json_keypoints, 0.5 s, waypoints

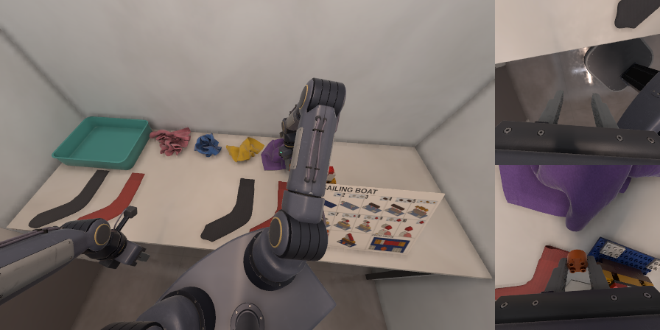R 342 -497 82, -34 5 -94, -15 -99 0, 30. L 293 198 201, 0 0 -100, -80 -60 0, 44. Base. Head -33 55. Camera 34 -40 811, 49 -31 -82, -54 -84 0
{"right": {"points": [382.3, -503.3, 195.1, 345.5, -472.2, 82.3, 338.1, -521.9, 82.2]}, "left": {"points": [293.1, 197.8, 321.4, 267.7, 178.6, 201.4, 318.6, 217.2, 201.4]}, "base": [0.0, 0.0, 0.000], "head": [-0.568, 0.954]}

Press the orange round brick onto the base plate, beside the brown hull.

{"right": {"points": [327.7, -616.3, 179.2, 295.3, -588.4, 66.6, 286.2, -606.3, 66.6]}, "left": {"points": [293.2, 197.6, 321.3, 267.7, 178.5, 201.3, 318.6, 217.1, 201.4]}, "base": [0.0, -0.1, 0.000], "head": [-0.567, 0.954]}
